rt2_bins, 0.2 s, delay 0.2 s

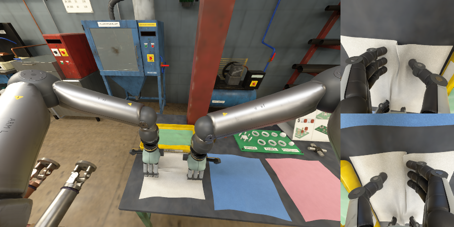R 425 -75 9, 9 1 -100, -100 -3 -9, 41, tips 0 -30 145, 23 26 147, 0 28 147, -23 28 146. L 415 118 9, -9 0 -100, 100 3 -9, 43, tips 0 32 145, 23 -28 147, 0 -28 146, -23 -28 147. Base. Head 6 37. Camera 141 9 562, 79 8 -61, 10 -100 0

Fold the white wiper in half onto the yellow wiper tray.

0 128 128 128 128 128 128 175 128 128 128 128 129 128 128 128 128 128 128 128 126 129 128 128 128 128 178 128 128 128 128 128 128 128 128 128 128 128 128 128 128 128 128 128
